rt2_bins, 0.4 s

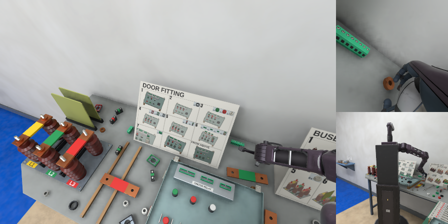R 389 -473 15, -13 -11 -99, 64 -77 0, 23, tips 13 14 91, 13 64 91, 5 36 62, -8 34 55, -18 33 50. Base. Head -9 49. Camera 127 -15 716, 65 -10 -75, -15 -99 0

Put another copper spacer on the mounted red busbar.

0 134 120 130 128 128 128 181 128 128 128 128 128 128 128 128 128 128 128 128 128 128 128 128 128 128 128 128
